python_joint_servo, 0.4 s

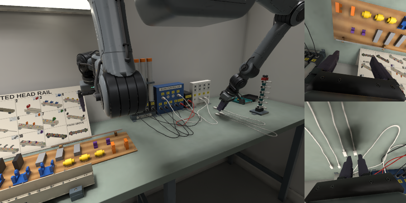R joints -19 77 -49 102 5 -17 72, 259 -455 57, 43 7 -90, -16 99 0, 20. L joints -26 0 0 131 34 -91 -33, 314 289 203, 25 0 -97, 0 100 0, 94. Torso joints 619. Base. Camera -411 326 428, 87 -39 -31, -42 -91 -5
right.servo_j([-0.337, 1.347, -0.862, 1.779, 0.083, -0.299, 1.251])
right.gripper.move(0.020)
left.servo_j([-0.458, 0.008, 0.000, 2.294, 0.587, -1.588, -0.579])
left.gripper.move(0.094)
torso.move(0.619)
base.move(0.000, 0.000, 0.000)

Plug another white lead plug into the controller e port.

right.servo_j([-0.285, 1.226, -0.858, 1.653, 0.032, -0.275, 1.214])
